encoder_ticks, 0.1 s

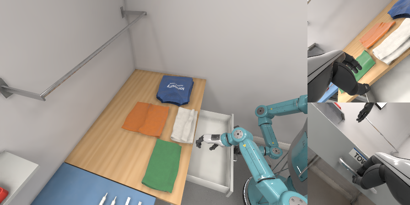R joints 53 24 -110 112 -47 -101 104, 431 -58 681, 66 1 -75, 75 1 66, 0, tips 16 44 123, 21 51 125, 5 48 123. L joints 109 31 -89 97 52 -75 71, 653 115 928, 14 0 -99, -99 1 -14, 44, tips 15 -17 124, 21 -76 125, 4 -76 125. Torso joints 176. Base. Camera 724 631 1730, 28 -66 -69, -94 -33 -6
2647,2319,795,3325,1516,898,3237,0,16,44,123,21,51,125,5,48,123,3289,2406,1030,3155,2643,1199,2851,44,15,-17,124,21,-76,125,4,-76,125,176,0,0,2048

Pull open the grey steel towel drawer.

2618,2332,816,3342,1496,905,3215,0,21,73,107,19,24,110,5,41,119,3288,2406,1030,3155,2642,1199,2852,44,15,-17,124,21,-76,125,4,-77,125,176,0,0,2048
